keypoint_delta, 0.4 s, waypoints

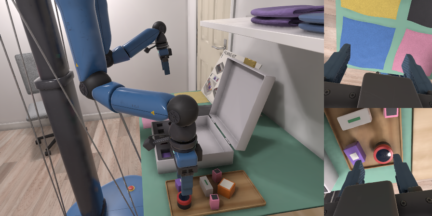R 34 440 440, 0 100 1, 13 1 -99, 53. L 2 315 1168, 10 99 1, 12 0 -99, 94. Base. Camera 517, -3 43 90, 100 6 0

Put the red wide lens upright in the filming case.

R500508490500501499500500499 L500500500 B500500500
